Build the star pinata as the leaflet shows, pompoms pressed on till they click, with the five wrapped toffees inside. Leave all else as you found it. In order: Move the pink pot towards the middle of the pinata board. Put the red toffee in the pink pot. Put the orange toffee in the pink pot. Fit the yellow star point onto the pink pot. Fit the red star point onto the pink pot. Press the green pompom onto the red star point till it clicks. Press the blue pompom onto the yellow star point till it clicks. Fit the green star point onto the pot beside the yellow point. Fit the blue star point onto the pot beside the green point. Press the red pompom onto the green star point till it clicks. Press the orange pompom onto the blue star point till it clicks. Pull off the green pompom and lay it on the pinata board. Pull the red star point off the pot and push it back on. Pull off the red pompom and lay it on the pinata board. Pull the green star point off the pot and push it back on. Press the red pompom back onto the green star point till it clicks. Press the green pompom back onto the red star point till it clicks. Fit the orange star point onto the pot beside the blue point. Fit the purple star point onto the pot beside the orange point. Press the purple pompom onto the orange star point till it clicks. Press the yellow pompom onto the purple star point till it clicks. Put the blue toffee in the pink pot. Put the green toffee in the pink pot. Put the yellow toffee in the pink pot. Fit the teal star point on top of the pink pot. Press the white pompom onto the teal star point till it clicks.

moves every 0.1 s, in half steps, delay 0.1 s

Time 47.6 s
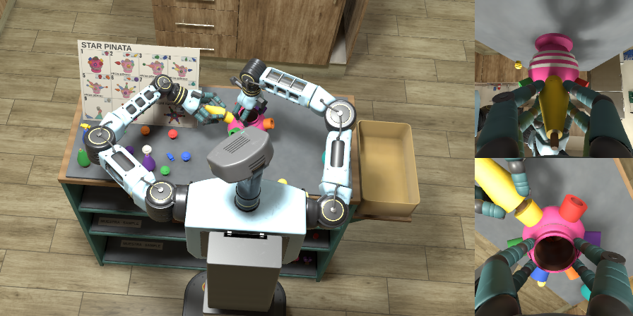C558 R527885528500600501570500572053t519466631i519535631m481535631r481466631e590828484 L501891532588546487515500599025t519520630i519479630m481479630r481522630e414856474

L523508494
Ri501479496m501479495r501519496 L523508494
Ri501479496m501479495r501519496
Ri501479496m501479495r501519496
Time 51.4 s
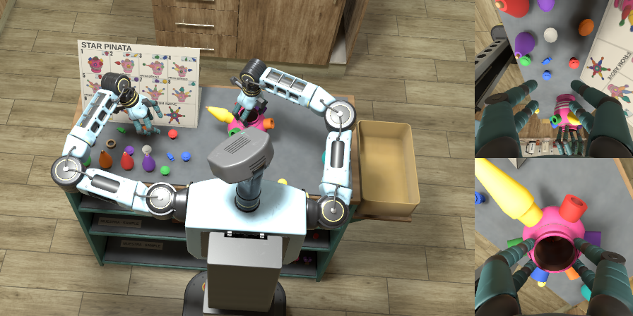C558 R527885528499600501570500572053t518466630i519535631m481535631r481466631e590828483 L445882513540591499504500600048t519532631i519468631m481467631r481532631e397849444

Ri502479496m502479496r502519497 L419516442499492549500
Ri502479496m502479496r502519497 L422522443499492549500
Ri502479496m502479496r502519497 L430532449498494541500
Ri502479496m502479496r502519497 L443540459498496530500
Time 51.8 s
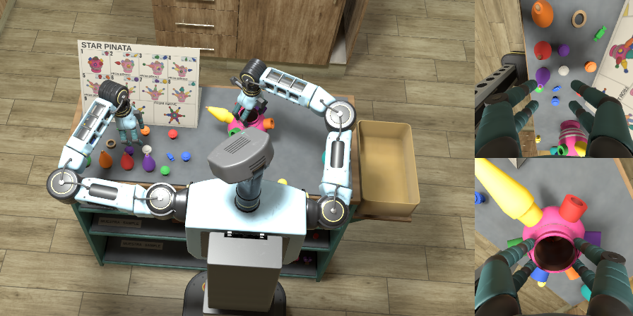C558 R527885528499600501570500572053t518466630i519535631m481535631r481466631e590828483 L431885503514599500500500600048t519532631i519468631m481467631r481532631e395851435

Ri502479496m502479496r502519497 L462544471
Ri502479496m502479496r502519497 L479540484499500509500
Ri502479496m502479496r502519496 L493530492
Ri502479496m502479496r502519496
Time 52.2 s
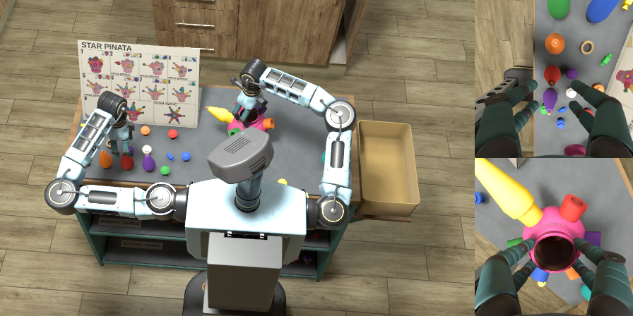C558 R527885528499600501570500572053t518466630i519535631m481535631r481466631e590828484 L422892498501600500498500600048t519532631i519468631m481467631r481532631e394853429

Ri502479496m502479496r502519497
Ri502479496m502479496r502519497
Ri502479496m502479496r502519497
Ri502479496m502479496r502519497
Ri502479496m502479496r502519497
Ri502479496m502479496r502519497
Ri502479496m502479496r502519497
Ri502479496m502479496r502519496
Ri502479496m502479496r502519496 L504498501
Ri502479496m502479496r502519497
Ri502479496m502479496r502519497
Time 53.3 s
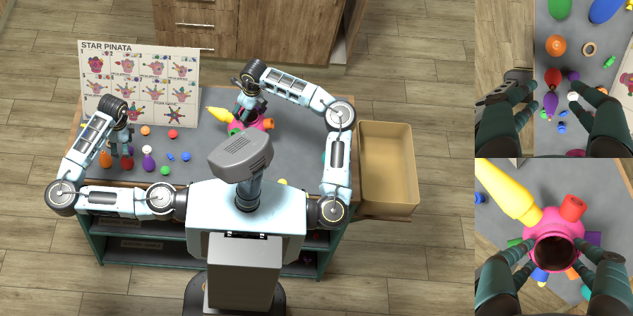C558 R527885528499600501570500572053t518466630i519535631m481535631r481466631e590828484 L422894498500600500498500600048t519532631i519468631m481467631r481532631e394854428

Ri502479496m502479496r502519497
Ri502479496m502479496r502519497
Ri502479496m502479496r502519497 L501500497
Ri502479496m502479496r502519497 L501510496
Ri502479496m502479496r502519497 L502524493
Ri502479496m502479496r502519496 L502548493501498502500
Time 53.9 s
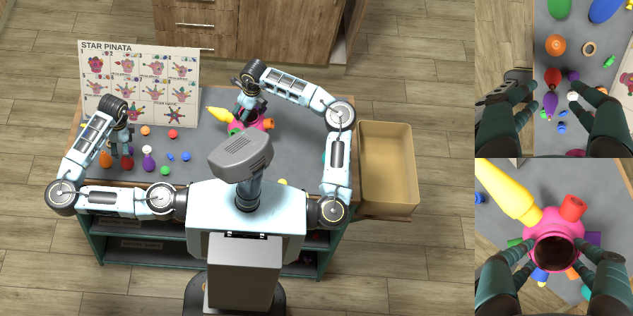C558 R527885528499600501570500572053t518466630i519535631m481535631r481466631e590828484 L422895498500600500498500600048t519532631i519468631m481467631r481532631e394854428

Ri502479496m502479496r502519496 L502568495e501512485
Ri502479496m502479496r502519497 L503580497
Ri502479496m502479496r502519497 L504578499502500499500
Ri502479496m502479496r502519497 L502568499
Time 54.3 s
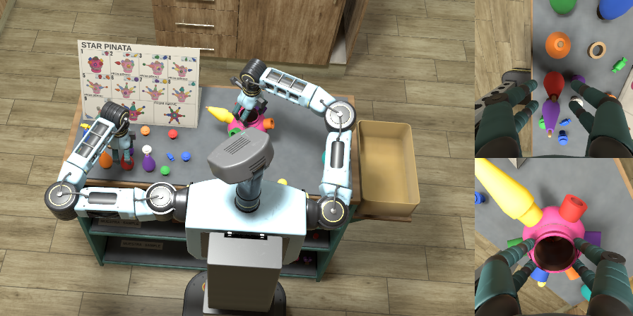C558 R527886528499600501570500572053t518466630i519535631m481535631r481466631e590829483 L422904497500600500497500600048t519532631i519468631m481467631r481532631e394855426

Ri502479496m502479496r502519496 L501554497
Ri502479496m502479496r502519497 L501538497
Ri502479496m502479496r502519497 L502524499
Ri502479496m502479496r502519497 L504512499
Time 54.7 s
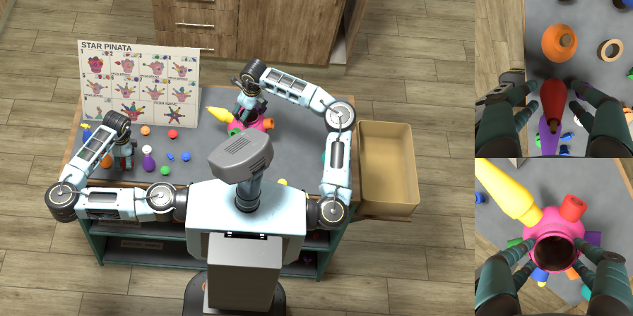C558 R527885528499600501570500572053t518466630i519535631m481535631r481466631e590829483 L422915497500600500497500600048t519532631i519468631m481467631r481532631e394855426

Ri502479496m502479496r502519497
Ri502479496m502479496r502519497
Ri502479496m502479496r502519497 L502500499
Ri502479496m502479496r502519497
Ri502479496m502479496r502519497
Ri502478495m502478496r502520496 Lt500488500i500512500m500512500r500488500
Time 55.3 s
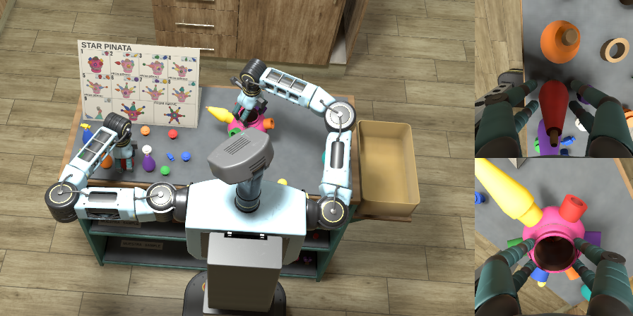C558 R527885528499600501570500572053t518466630i519535631m481535631r481466631e590829483 L422917497500600500497500600048t519532631i519468631m481467631r481532631e394855426

Ri502478495m502478496r502520496
Ri502478495m502478495r502520496 L502500499t500488500i500512500m500513500r500487500
Ri502478495m502478495r502520496 Lt500499500i500503499m500503499r500496499
Ri502478496m502478496r502520496 Lt500495498i500509497m500510496r500490496
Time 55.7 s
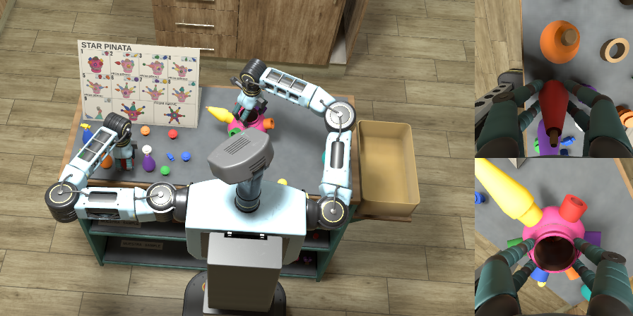C558 R527886528499600501570500572053t518466630i519535631m481535631r481466631e590829483 L422917497500600500497500600028t519522631i519477632m481477632r481523632e394855426

Ri502478496m502478496r502520496 Lt500490496i500517494m500518493r500482493
Rt500513498i502478496m502478496r502520496 Lt500486495i500521492m500522492r500478492
Ri502478495m502478496r502520496
R505508496i502478495m502478496r502520496 L503492497t500489496
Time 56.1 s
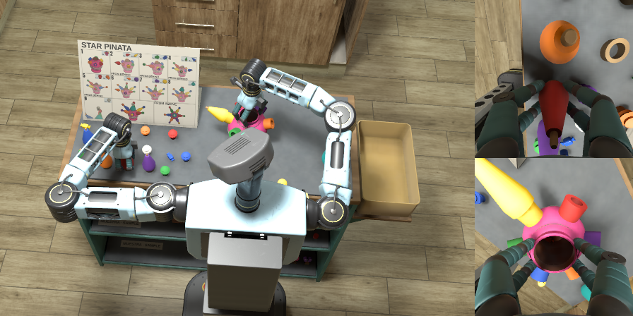C558 R527886528499600501570500572053t519466630i519535631m481535631r481466631e590829483 L422917497500600500497500600025t519520630i519479630m481479631r481521631e394855426

R502498495i502478496m502478496r502520496 L501484497
R502492495i502478496m502478496r502520496 L504464499
R502486495i502478496m502478496r502520496 L504440501499500498500
R503486497500494500500i502478495m502478496r502520496 L515420505499502492500
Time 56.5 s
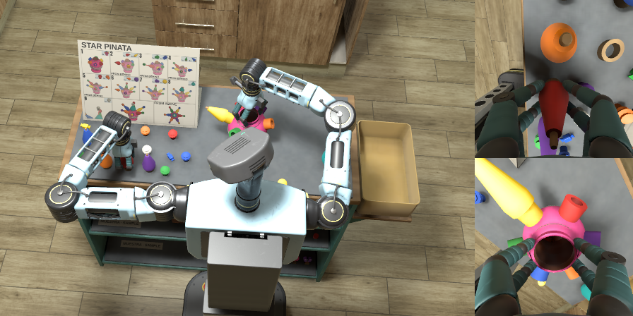C558 R527885528500600500570500572053t519466630i519535631m481535631r481466631e590829483 L422914497500600501497499600024t519520630i519479630m481479631r481521631e394855426

R503486497502480499500i502478495m502478495r502521495 L527408516501504480500
R503490497502460499500i502478495m502478495r502521495 L543410531501506468500
R503494497500438500500i502478495m502478495r502521495 L558418543500506460500
R501496497500420500500i502478495m502478495r502521495 L570430551499508456500
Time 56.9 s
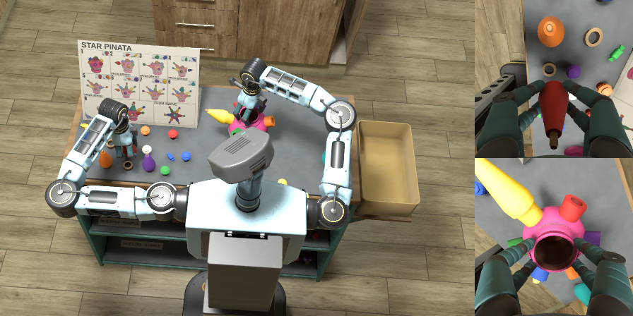C558 R527884527500600501559499580053t519466630i519535631m481535631r481466631e590829483 L427899501512599501499499600024t519520630i519479630m481479631r481521631e394854428

R501492497500408500500i502478495m502478495r502521495e499506504 L576440557500508453500
R501492497500404500500t499513498i502478495m502478495r502521495e498508505 L581448560500508453500
R503492497500404500500i502478495m502478495r502521495e498508505 L584456561499506451500
R502496495500414500500i502478495m502478495r502521495e499510503 L586462560497506452500e515480569
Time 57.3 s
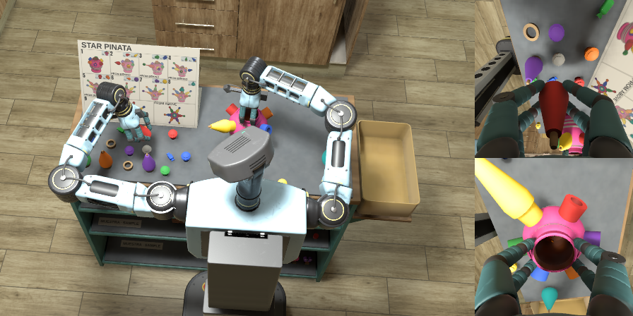C558 R527883528500600500512500599053t519466630i519535631m481535631r481466631e590830484 L440889511537593498504500600024t519520630i519479630m481479631r481521631e395851438

R503496497500432500500i502478495m502478495r502521495 L586466562497506452500
R501498497500454500500i502478495m502478495r502521495 L588468562498506454500
R503504497i502478495m502477495r502521495 L590474561498506454500
R503508497i502478495m502477495r502521495 L593478558497506452500
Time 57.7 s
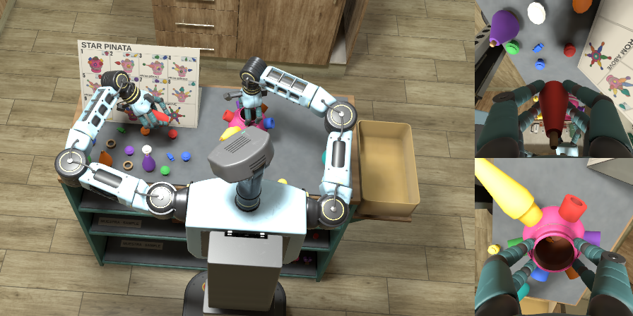C558 R527884528500600500475500597053t518466630i519535631m481535631r481466631e591831484 L454883521560580494508501600024t519520630i519479630m481479631r481521631e398848449

R503512497i502478495m502477495r502521495 L597484556497506452500
R501510497i502478495m502477495r502521495 L601490550497506452500
R501510496i502478495m502478495r502521495 L607500542496506455500
R501512496i502478495m502478495r502521495 L605510530496504461500
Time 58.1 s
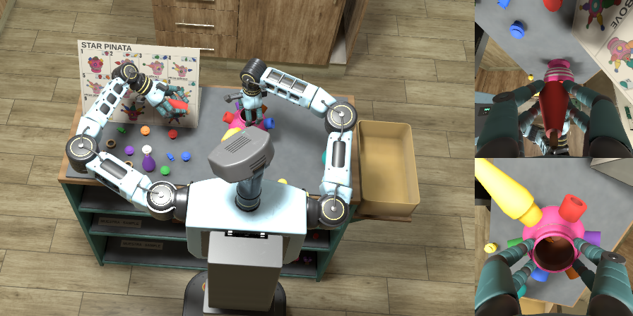C558 R527885528500600501473500596053t518466630i519535631m481535631r481466631e591832485 L471880530579561490513500599024t519520630i519479630m481479631r481521631e404848461

Ri502478495m502478495r502521495 L596520518498502471500
Ri502478496m502478496r502520496 L577524508498500484500e524516532
Ri502478495m502478495r502520496 L555524499499500492500e516508520
Rt500512499i502478496m502478496r502520497 L535516496e512502515
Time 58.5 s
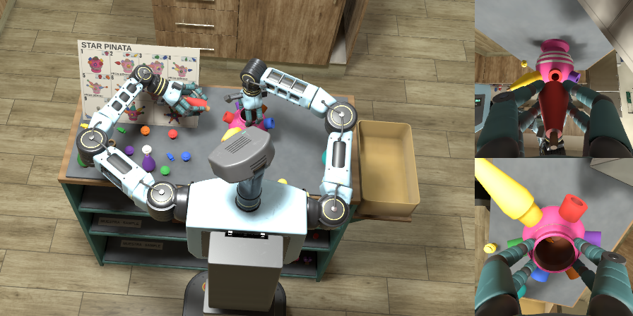C558 R527885528500600501473499596053t518466630i519536631m481536631r481466630e591832485 L486882534587547487515500599024t519520630i519479630m481479631r481521631e409852469

Ri502478496m502478496r502519497 L518510496
Ri502478496m502478496r502519496
Ri502478496m502478496r502520496
Ri502478496m502478496r502520496
